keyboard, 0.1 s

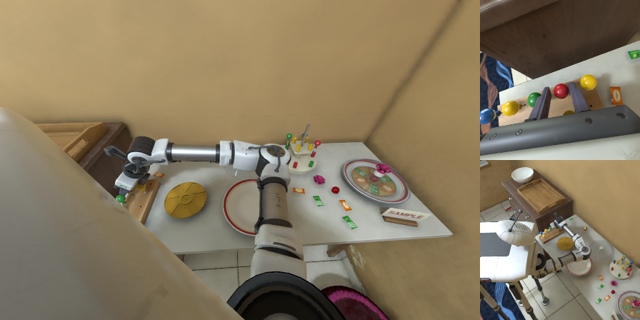R -402 464 345, -61 79 5, 8 0 100, 36. Base. Head 34 44. Camera 1333, 0 69 72, 100 0 0

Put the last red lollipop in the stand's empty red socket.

> f1 x16
